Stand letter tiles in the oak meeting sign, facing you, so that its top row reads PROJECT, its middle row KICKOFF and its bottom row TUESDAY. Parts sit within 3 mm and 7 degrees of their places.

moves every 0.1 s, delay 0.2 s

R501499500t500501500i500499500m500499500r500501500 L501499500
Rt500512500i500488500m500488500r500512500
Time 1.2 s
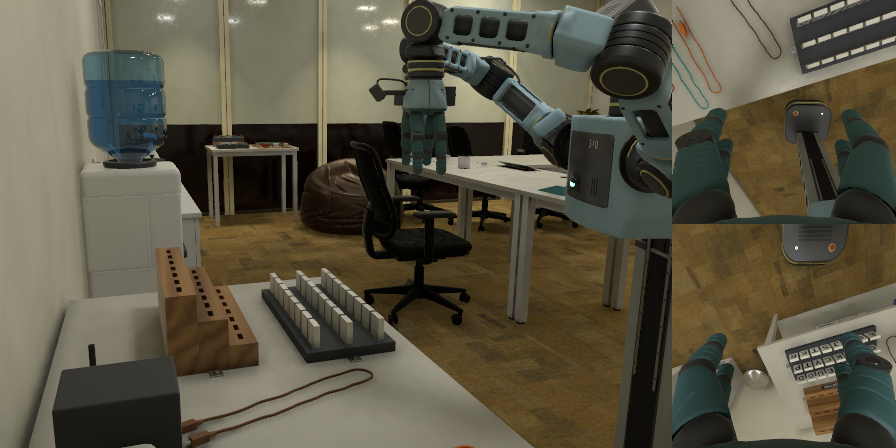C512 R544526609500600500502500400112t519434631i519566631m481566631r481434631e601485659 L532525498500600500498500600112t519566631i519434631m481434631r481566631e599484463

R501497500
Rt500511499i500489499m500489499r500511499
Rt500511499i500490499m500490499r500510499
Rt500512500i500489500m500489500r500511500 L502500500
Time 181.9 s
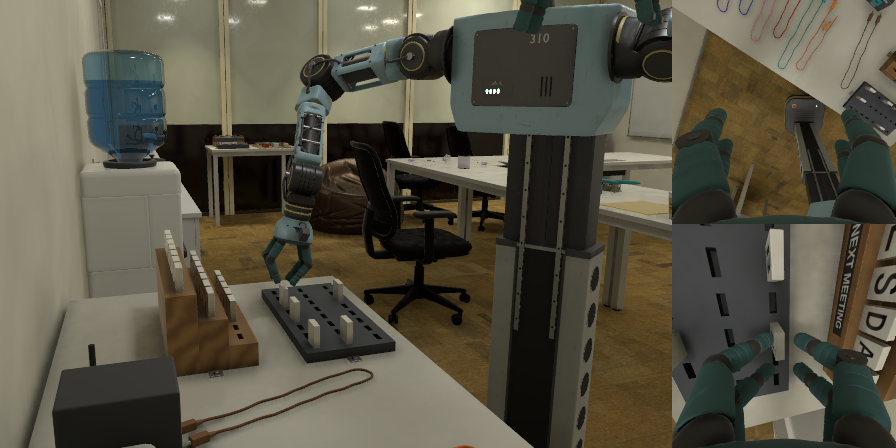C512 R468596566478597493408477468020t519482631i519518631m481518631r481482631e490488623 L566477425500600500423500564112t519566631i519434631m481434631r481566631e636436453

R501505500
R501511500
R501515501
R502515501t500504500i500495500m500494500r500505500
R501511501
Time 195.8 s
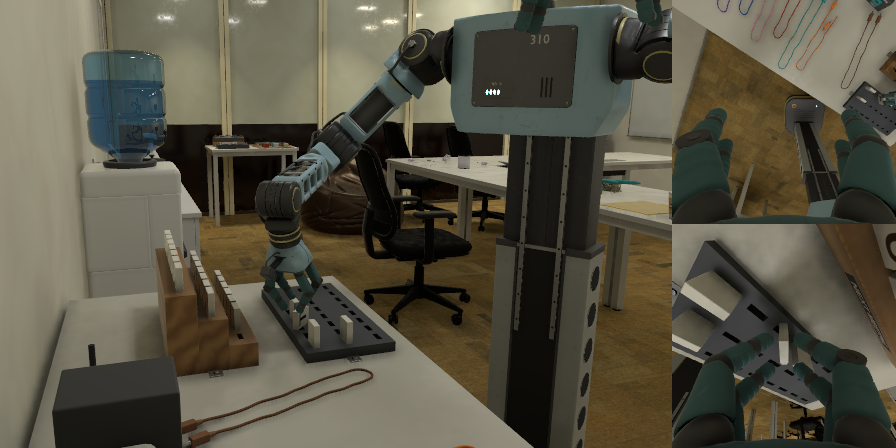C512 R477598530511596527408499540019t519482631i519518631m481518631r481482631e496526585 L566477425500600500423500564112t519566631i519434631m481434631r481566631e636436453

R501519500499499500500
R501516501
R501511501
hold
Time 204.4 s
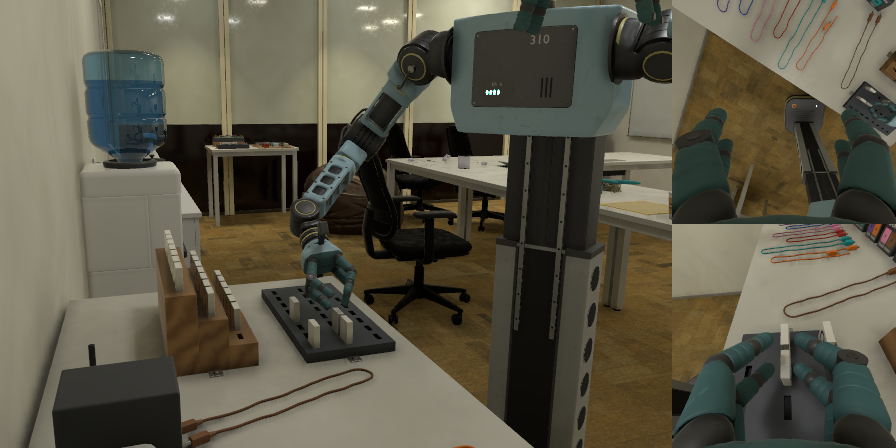C512 R497594528532559426406510467020t519482632i519518631m481518631r481482631e511520625 L566477425500600500423500564112t519566631i519434631m481434631r481566631e636436453

R502495499519498507500
R502496499519498508500
R502496499518498509500
R502497499518498510500
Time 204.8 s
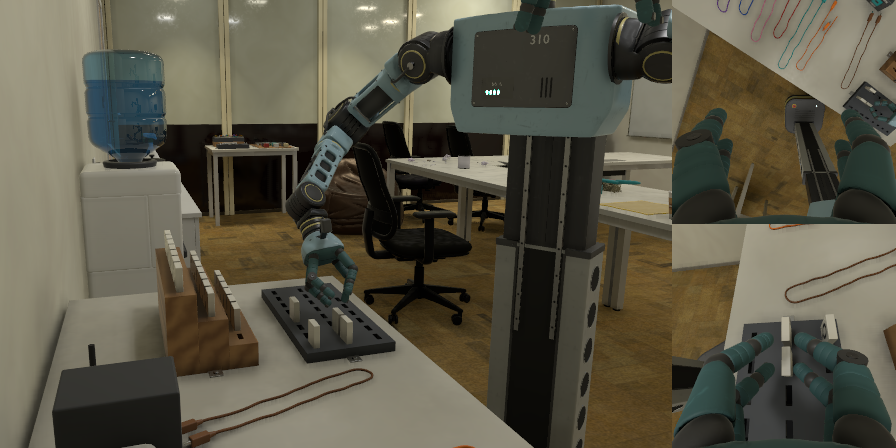C512 R497593528530576442406511467020t519482632i519518631m481518631r481482631e501513623 L566477425500600500423500564112t519566631i519434631m481434631r481566631e636436453

R502498499518499512500
R502498499517499514500
R502499499517500515500
R502500499516500517500
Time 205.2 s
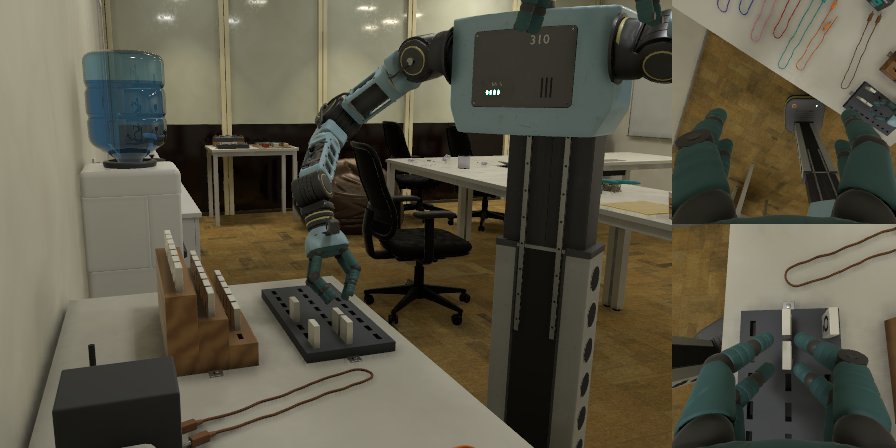C512 R498592528520590461406506467020t519482632i519518631m481518631r481482631e498513619 L566477425500600500423500564112t519566631i519434631m481434631r481566631e636436453

R503500499516501518500
R503501498515501520500
R503501498515502521500
R502501498513502520500
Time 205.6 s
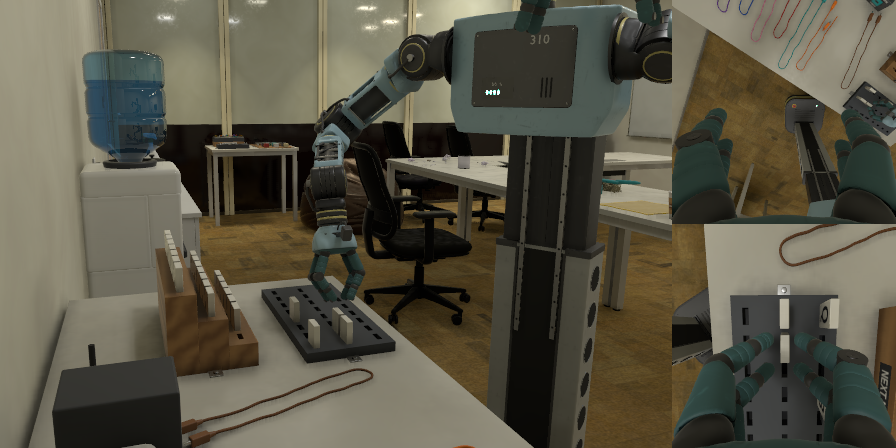C512 R498593528502598478406494467020t519482632i519518631m481518631r481482631e499519614 L566477425500600500423500564112t519566631i519434631m481434631r481566631e636436453

R502501499511503518500
R502503499507502513500
R501506500
R501507501
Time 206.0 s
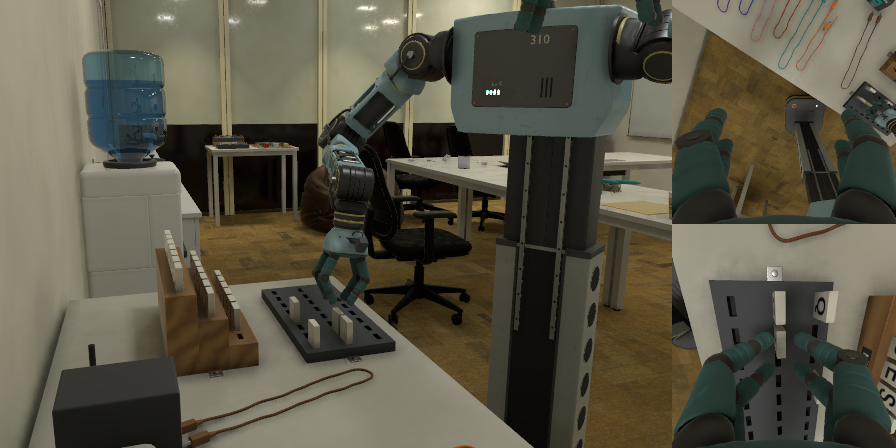C512 R498594528483598490407481468020t519482632i519518631m481518631r481482631e502525607 L566477425500600500423500564112t519566631i519434631m481434631r481566631e636436453

R501505501501500501500
hold
hold
hold
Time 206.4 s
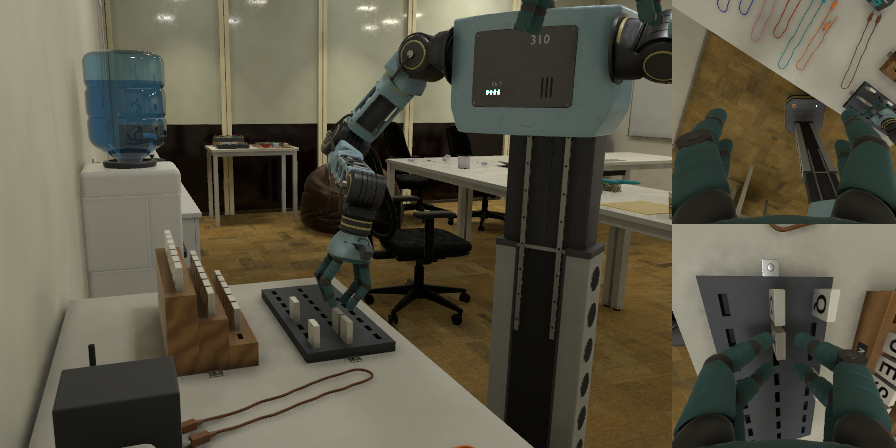C512 R498596528479597493408478468020t519482632i519518631m481518631r481482631e503527606 L566477425500600500423500564112t519566631i519434631m481434631r481566631e636436453

R500505500
R500510500
R500514500
R501514501t500506500i500495500m500495500r500506500
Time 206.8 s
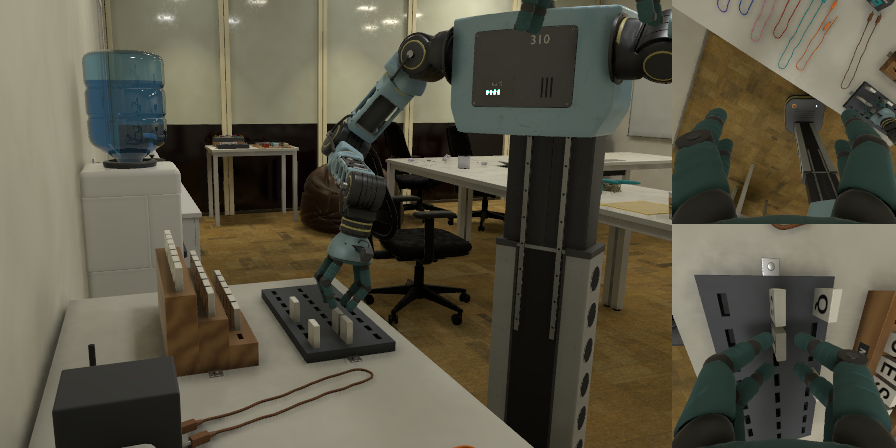C512 R498597527479597493408478468020t519482632i519518631m481518631r481482631e503527606 L566477425500600500423500564112t519566631i519434631m481434631r481566631e636436453

R501511501
R501508501t500506500i500495500m500495500r500506500
Rt500506500i500495500m500495500r500506500
Rt500502499i500499499m500499499r500502499
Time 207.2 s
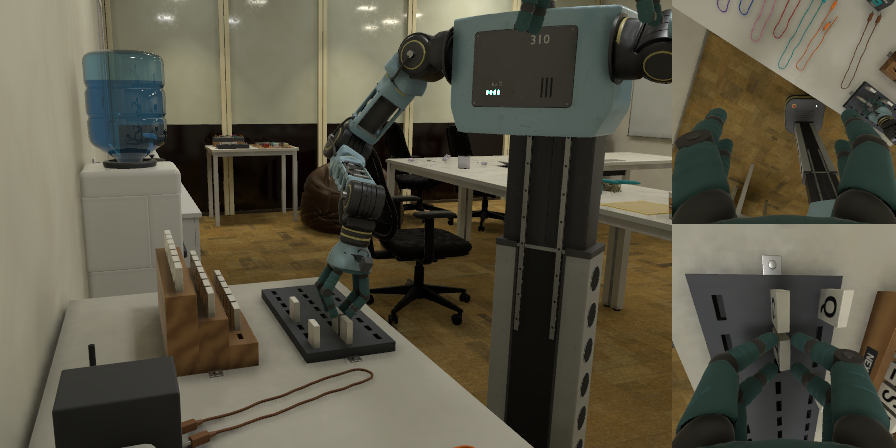C512 R498601527479597493408478468011t519487632i519514631m481514631r481487632e504528605 L566477425500600500423500564112t519566631i519434631m481434631r481566631e636436453

Rt500506497i500490496m500490496r500509496
R500499500t500511494i500482491m500482491r500517491
R500491500t500515492i500476488m500477488r500522488
R499480500t500514493i500477489r500521489
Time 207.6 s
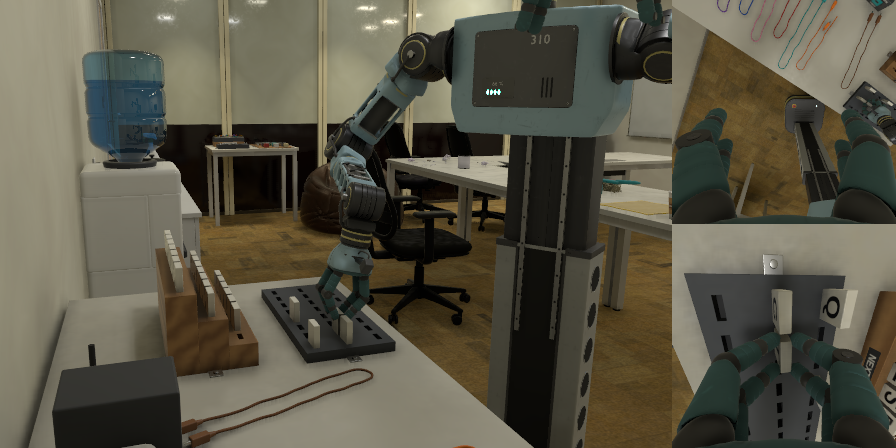C512 R498601527479598493408478468008t519490631i519513631m481513631r481489631e504528605 L566477425500600500423500564112t519566631i519434631m481434631r481566631e636436453

R496471501m500478489
R489466500
R476465496e484486498
R462466490500500499500
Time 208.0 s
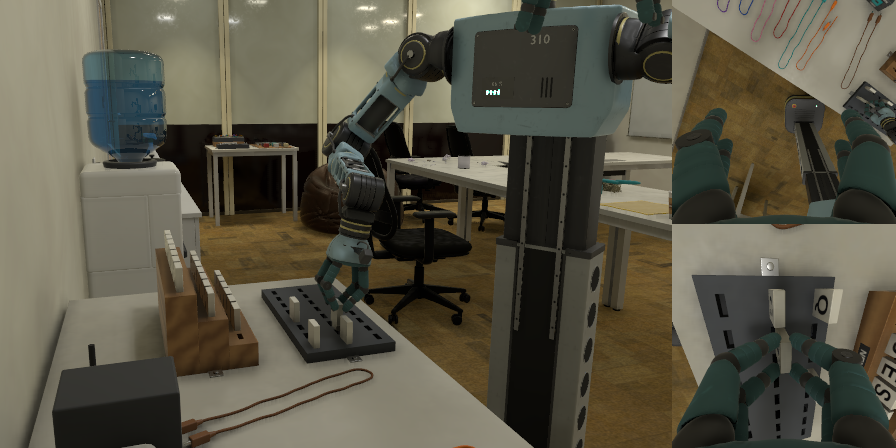C512 R497594527479597493408478468006t519490630i519513631m481512630r481490630e502526606 L566477425500600500423500564112t519566631i519434631m481434631r481566631e636436453

R450470482500500498500
R442475475501500498500
R439482468501500498500
R438489463501500498500
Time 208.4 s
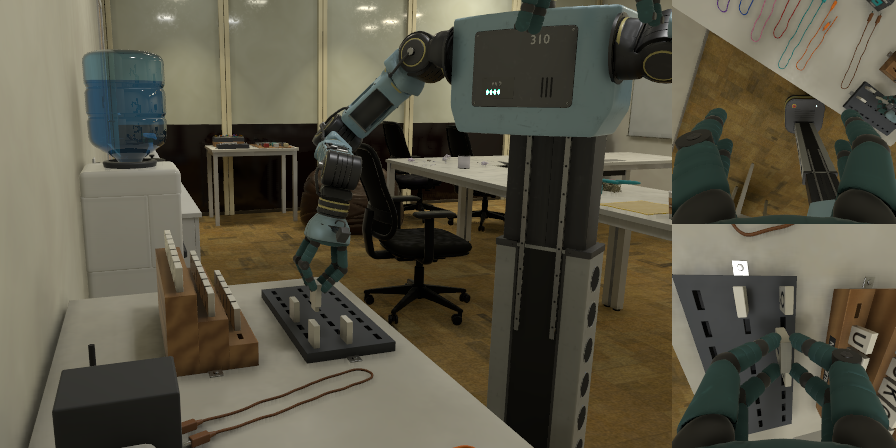C512 R480584521481598494408480468006t519490630i519513631m481512630r481490630e497523602 L566477425500600500423500564112t519566631i519434631m481434631r481566631e636436453

R441498463500500498500
R446507466
R454516474500500499500
R464522483
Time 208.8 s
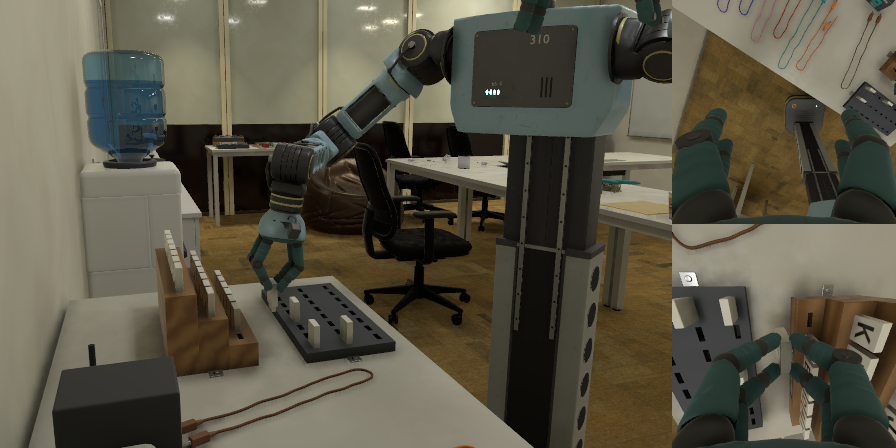C512 R463583511484598495407483468006t519490630i519513631m481512630r481490630e494523588 L566477425500600500423500564112t519566631i519434631m481434631r481566631e636436453

R478521491
R490517497
R497510500
hold
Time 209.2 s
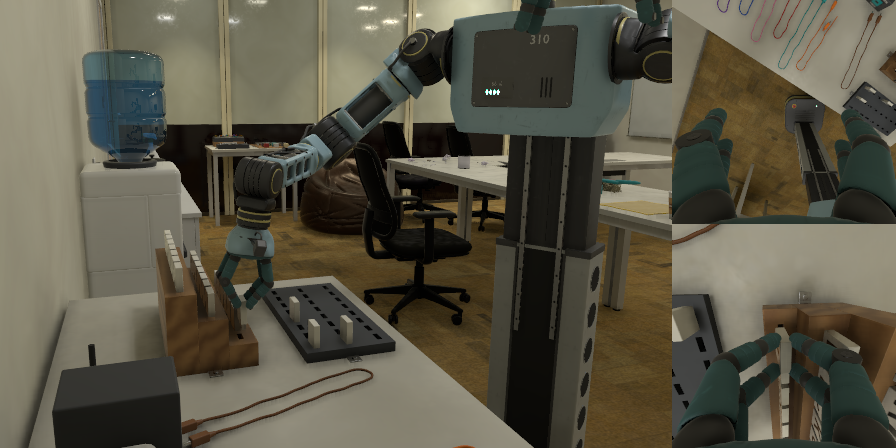C512 R454590506484599495407484468006t519490630i519513631m481512630r481490630e494523578 L566477425500600500423500564112t519566631i519434631m481434631r481566631e636436453

hold
hold
hold
R501501500499499502500
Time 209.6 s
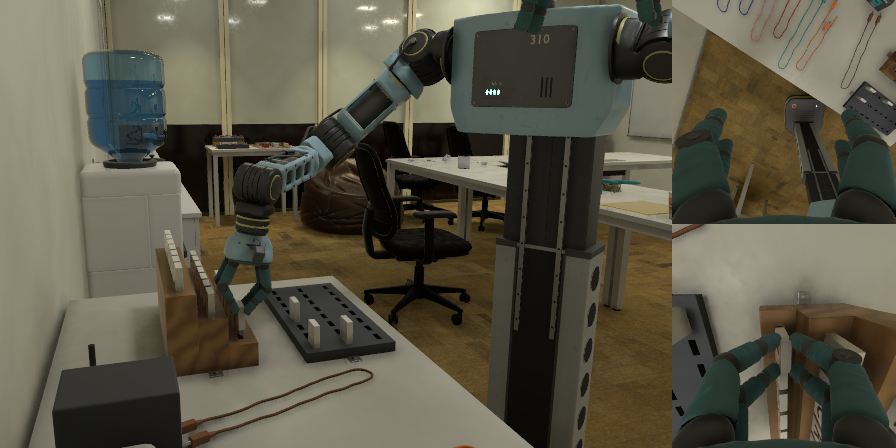C512 R453591506484599495407483468006t519490630i519513631m481512630r481490630e494524578 L566477425500600500423500564112t519566631i519434631m481434631r481566631e636436453

R502502500499499503500
R502503501499499503500
R502503501
R501504501
R501506501
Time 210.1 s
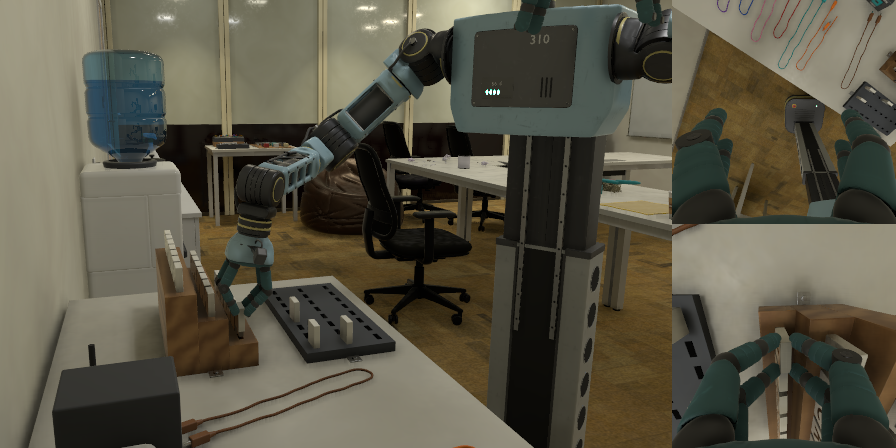C512 R454591506481598494408480467006t519490630i519513631m481512630r481490630e494524579 L566477425500600500423500564112t519566631i519434631m481434631r481566631e636436453

R501508501
R501508501
R501506501t500513495i500477489r500520490
hold
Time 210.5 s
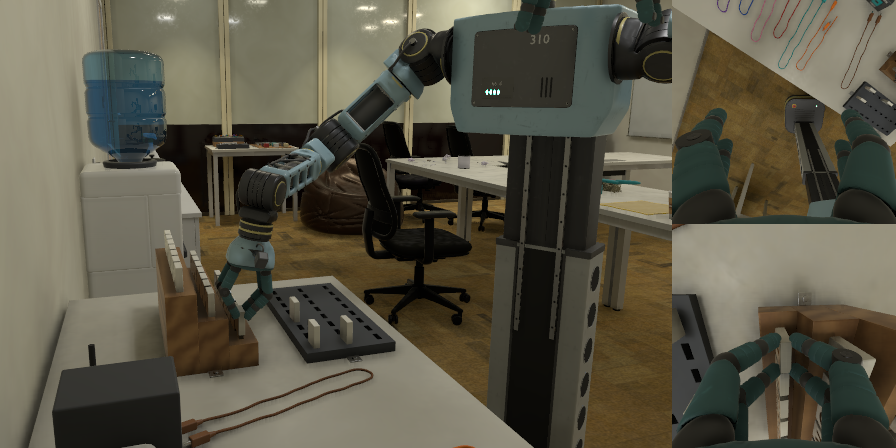C512 R454594506481598493408480467006t519490630i519513631m481512630r481490630e495525579 L566477425500600500423500564112t519566631i519434631m481434631r481566631e636436453

hold
hold
Rt500510495i500483492m500484492r500516492
R501500501t500504499i500494498m500494498r500506498
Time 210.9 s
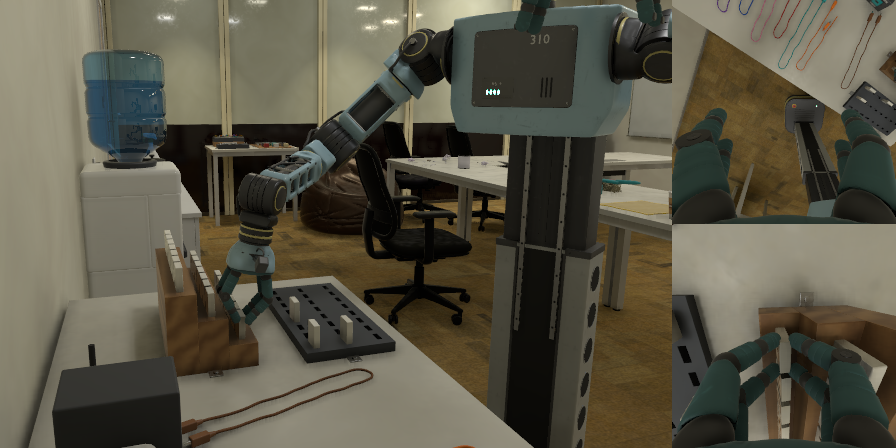C512 R454595506481598493408480467006t519489631i519512630m481512630r481489631e495525578 L566477425500600500423500564112t519566631i519434631m481434631r481566631e636436453

R502499501t500499500i500501500m500501500r500499500
R503497501t500497500i500503500m500503500r500497500
R502490501t500495500i500505500m500505500r500495500
R502481501t500494500i500505500m500506500r500495500
R506468503i500503500m500503500
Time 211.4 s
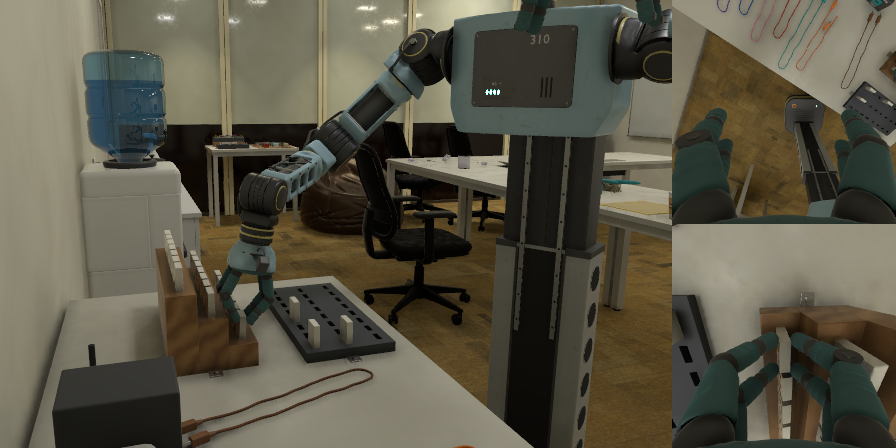C512 R454593506481598493408480467015t519485631i519516631m481516631r481485631e495525579 L566477425500600500423500564112t519566631i519434631m481434631r481566631e636436453

R512457505t500494500i500504500m500505500r500494500e490490515
R524451509t500487500i500512500m500512500r500487500
R534451512
R544455516
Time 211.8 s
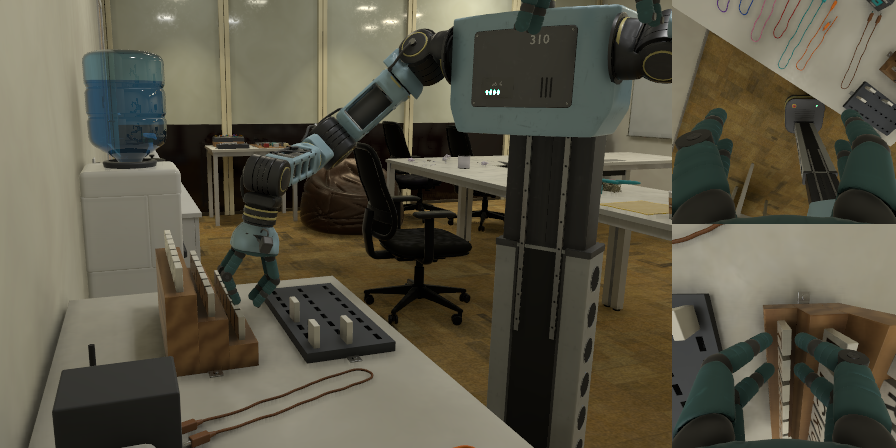C512 R457582507481598493408479467029t519477631i519522631m481522631r481478631e493522584 L566477425500600500423500564112t519566631i519434631m481434631r481566631e636436453

R550460518i500504500m500504500
R552465519
R552469518
R544476516
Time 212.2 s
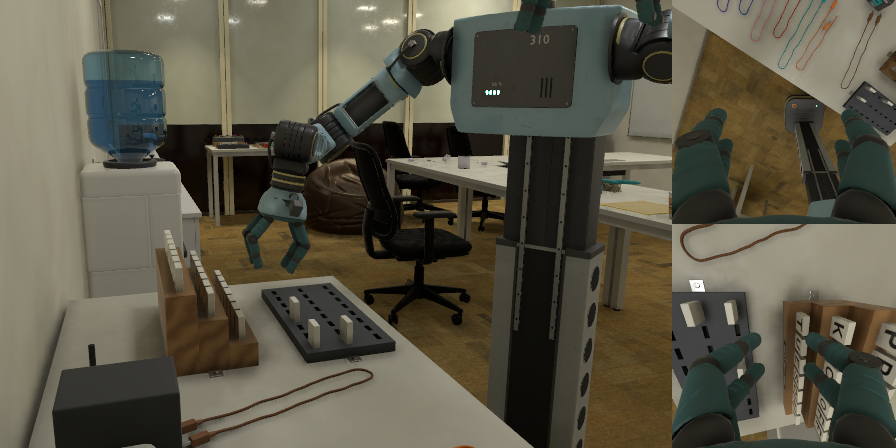C512 R472569512480598493408479467044t519469631i519530631m481530631r481470631e492521592 L566477425500600500423500564112t519566631i519434631m481434631r481566631e636436453

R535483513
R521490508
hold
hold
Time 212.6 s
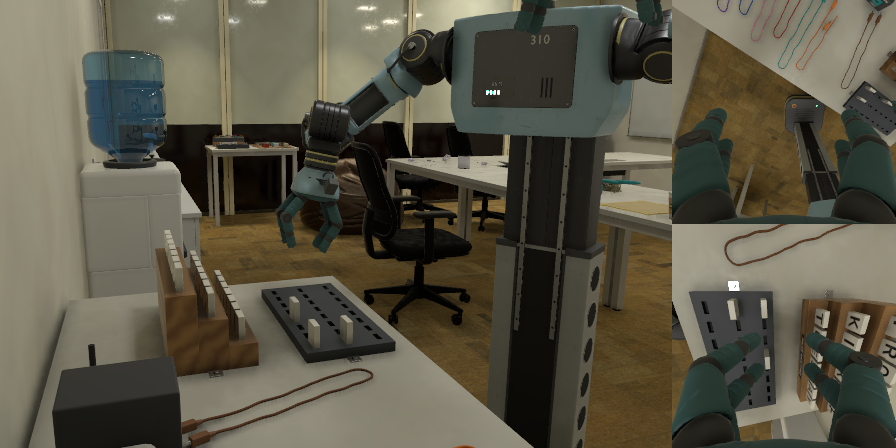C512 R484562517481598493408479467045t519469631i519530631m481530631r481470631e493520596 L566477425500600500423500564112t519566631i519434631m481434631r481566631e636436453

R502499501
hold
hold
hold
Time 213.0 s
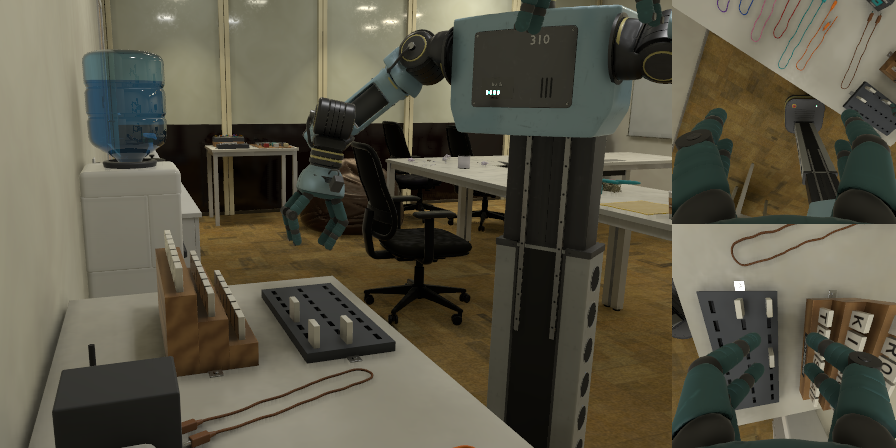C512 R485562517481598493408480467045t519469631i519530631m481530631r481470631e493521596 L566477425500600500423500564112t519566631i519434631m481434631r481566631e636436453

hold
hold
hold
hold
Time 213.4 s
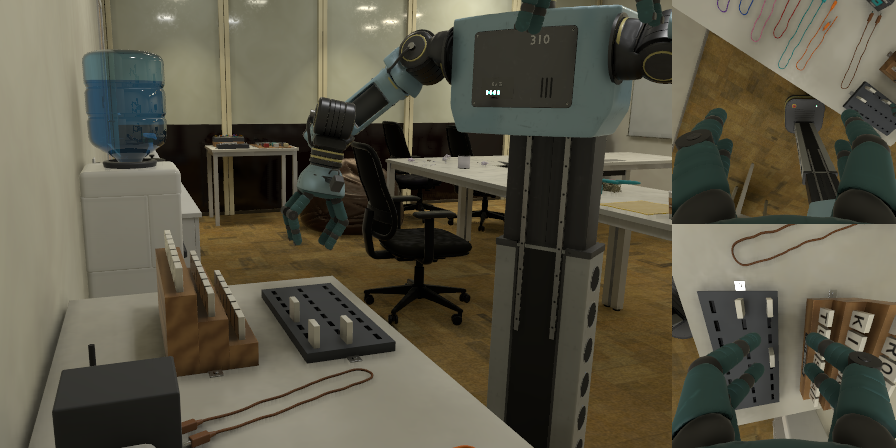C512 R485562517481598494408480467045t519469631i519530631m481530631r481470631e493521596 L566477425500600500423500564112t519566631i519434631m481434631r481566631e636436453

hold
hold
hold
hold
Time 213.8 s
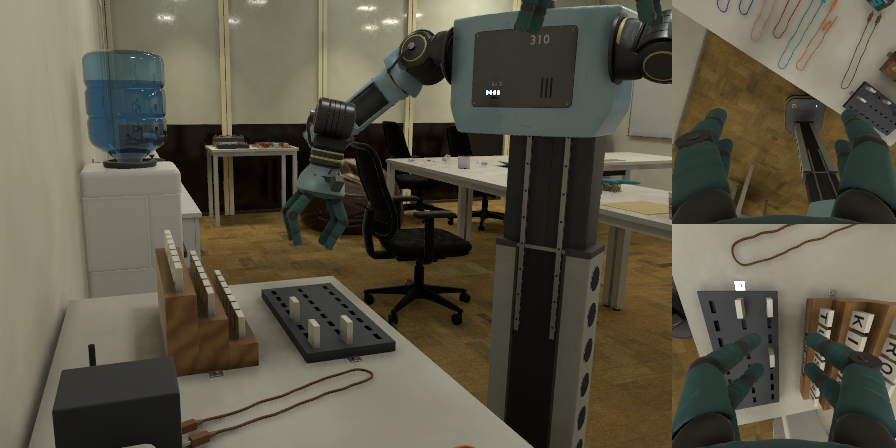C512 R485562517481598494408480467045t519469631i519530631m481530631r481470631e493521596 L566477425500600500423500564112t519566631i519434631m481434631r481566631e636436453

done
